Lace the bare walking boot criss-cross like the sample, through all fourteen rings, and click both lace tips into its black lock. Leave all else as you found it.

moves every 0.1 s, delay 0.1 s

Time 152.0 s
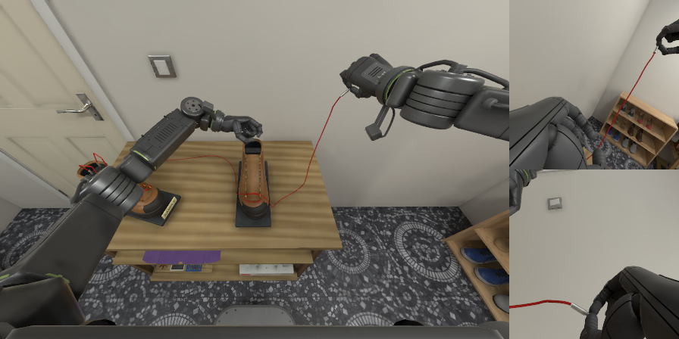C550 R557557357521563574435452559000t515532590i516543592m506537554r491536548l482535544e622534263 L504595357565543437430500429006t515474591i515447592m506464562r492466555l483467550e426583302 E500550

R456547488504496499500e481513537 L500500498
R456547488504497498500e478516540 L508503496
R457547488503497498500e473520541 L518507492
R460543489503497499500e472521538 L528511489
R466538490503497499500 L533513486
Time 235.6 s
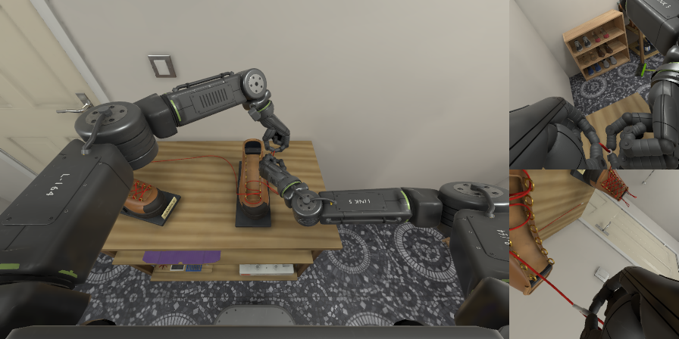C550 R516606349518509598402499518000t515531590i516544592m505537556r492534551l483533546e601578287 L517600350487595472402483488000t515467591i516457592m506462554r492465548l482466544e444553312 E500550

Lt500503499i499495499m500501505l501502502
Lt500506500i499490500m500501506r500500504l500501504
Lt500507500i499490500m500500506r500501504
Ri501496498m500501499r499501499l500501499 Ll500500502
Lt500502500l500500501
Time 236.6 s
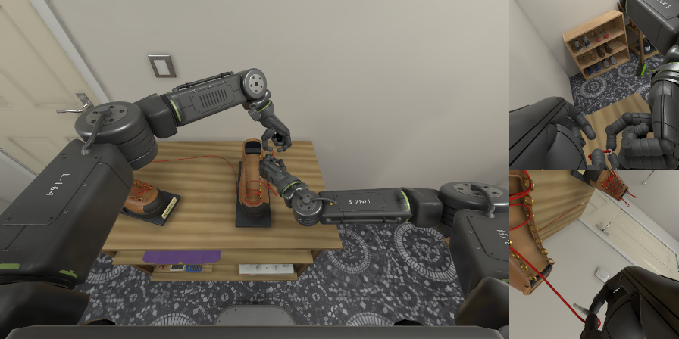C550 R516606349518509598402499518000t515531590i516544592m505538554r491536548l482535544e601578287 L517600350487595472402483488006t514474590i515447591m506463562r492466554l482467549e444553312 E500550

hold
hold
hold
hold
hold
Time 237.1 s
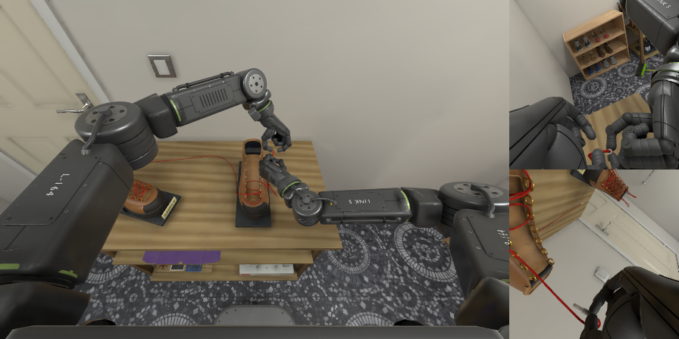C550 R516606349518509598402499518000t515531590i516544592m505538554r491536548l482535544e601578287 L517600350487595472402483488006t514474590i515447591m506463562r492467555l482467550e444553312 E500550

hold
hold
R500501500499500504500 L496496500
R501502501498501509500 L493492502
R501503502496502514500 L490490504501498500500
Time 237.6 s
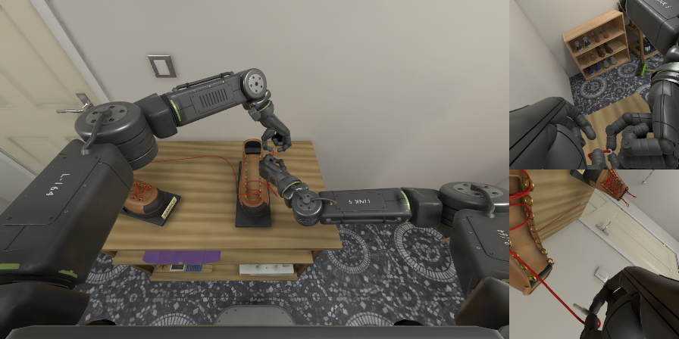C550 R516606349518509598402498518000t515531590i516544592m505538554r491536548l482535544e601579287 L517600350487595472402483488006t514474590i515447591m506463562r492467555l482467550e444553312 E500550

R501503502495502518500 L488490504503495500500
R501504502495502520500 L486494503505492500500
R502505503495502521500 L484499503507488500500
R502505503494503521500e500510494 L484504502508485501500
R503505503494502522500e499509495 L484507501510483501500
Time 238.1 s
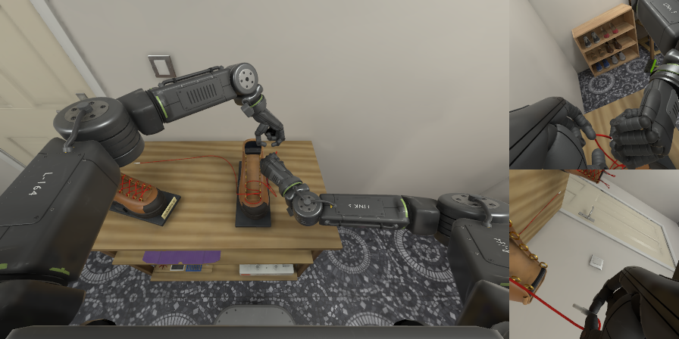C550 R517609351517521596406473522000t515531590i516544592m505538554r491536548l482535544e601584284 L512597352489596476404484479006t514474590i515447591m506463562r492467555l482467550e437551311 E500550

R503505503494502522500 L484508500510482501500
R503505503494502522500 L484509500511482500500
R503505503494503521500 L484509500511482500500
R503505503494503521500 L484509500511482500500
R503505503494503521500 L485510499511482500500e485489494
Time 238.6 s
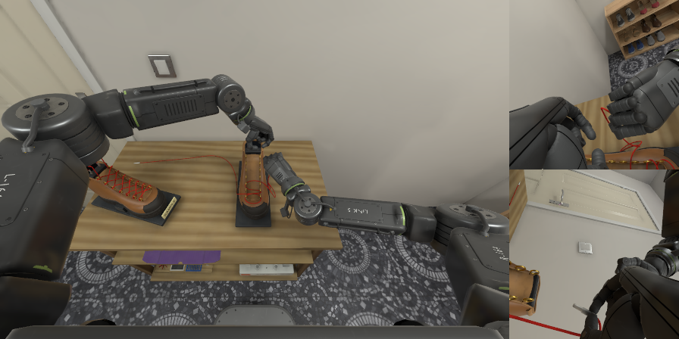C550 R518611352511535593421446529000t515531590i516544592m505538554r491536548l482535544e601588281 L505601354493599489414488451006t514474590i515447591m506463562r492467555l482467550e425547308 E500550

R503505503494502522500 L485510499510481501500e487489494
R503505503494502522500 L485510499510481501500
R503505503494502522500 L485509500510481501500
R504505503494503521500e497508496 L485510500511482500500
R504506503494503521500e497507496 L485510500511482500500
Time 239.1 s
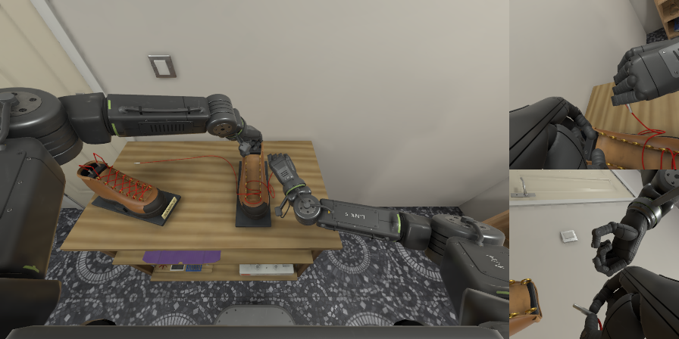C550 R520615354500545589445426538000t515531590i516544592m505538554r491536548l482535544e600593277 L498606355493600504431498427006t514474590i515447591m506463562r492467555l482467550e418544305 E500550

R504506503494503521500e496508496 L487511500511483499500
R503507503493503520500e496508496 L489512500511483497500
R502510503491503518500 L493514499512485495500
R502513504488503516500 L497516499512488492500
R501517505485503514500 L501518498512491489500
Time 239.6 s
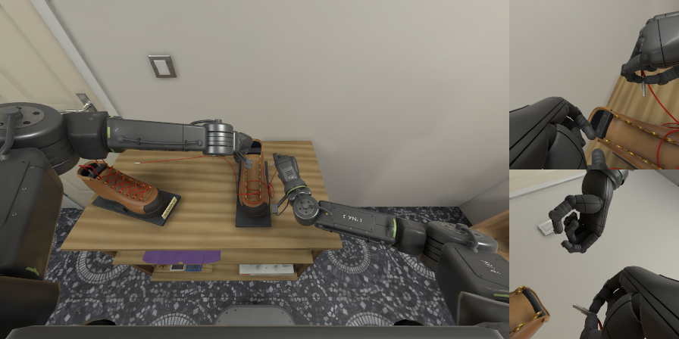C550 R521618356488553584472417548000t515531590i516544592m505538554r491536548l482535544e599597275 L493611356493598519453513413006t514474590i515447591m506463562r492467555l482467550e415550304 E500550

R500520505482503512500 L504520497512493486500
R500523506480503510500 L505521497513494484500
R500523506480503509500 L507523496513494484500
R500523506480503509500e495496509 L507523496513494484500e500541490
R500524506480503509500 L508523496514495484500e502541489
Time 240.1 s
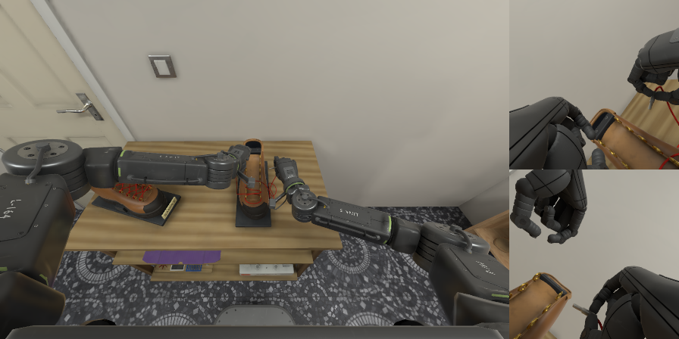C550 R521628359480571568490430570000t515531590i516544592m505538554r491536548l482535544e597598276 L495620356510593536469538413006t514474590i515447591m506463562r492467555l482467550e413566302 E500550

R500524506479502509500 L508523497514495484500e504540488
R500524506479502509500 L508523498513496484500
R500523506480502508500 L508522499511496486500
R499523506481502508500 L508522500510497488500
R496520506484502507500 L508522503507497491500
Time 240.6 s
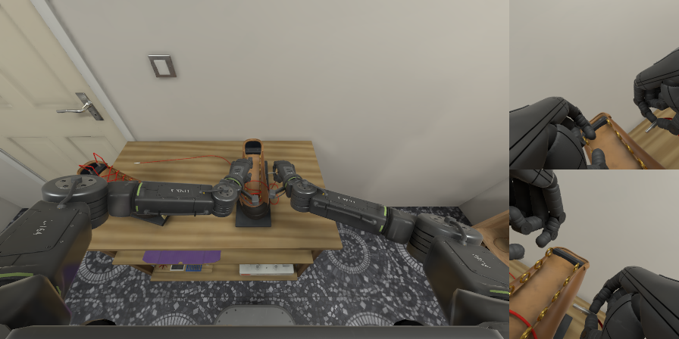C550 R521640361471585544502454589000t515531590i516544592m505538554r491536548l482535544e595596280 L499630356528579554488559420006t514474590i515447591m506463562r492467555l482467550e415584296 E500550

R493517505488502506500 L508521505505498494500
R489512504492501503500 L507518507
R488509502 L506516506e514507502
R489505501 L505511505
R493503501 L503507503
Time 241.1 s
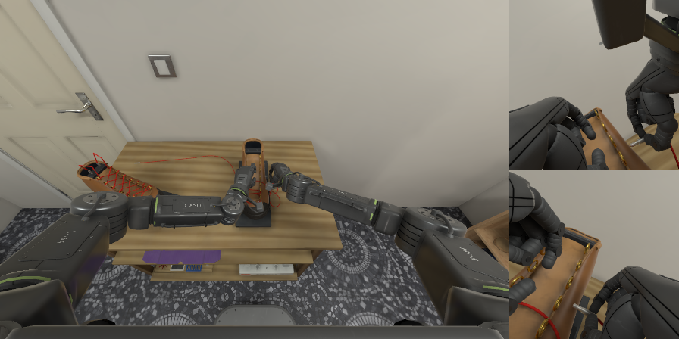C550 R517648363465589529507471596000t515531590i516544592m505538554r491536548l482535544e590596284 L503639358533573560496565424006t514474590i515447591m506463562r492467555l482467550e421593294 E500550

R496501500 L501503502
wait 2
R500499499
hold
R500499499500501500500
R499499498501503498500 L501501500501500499500
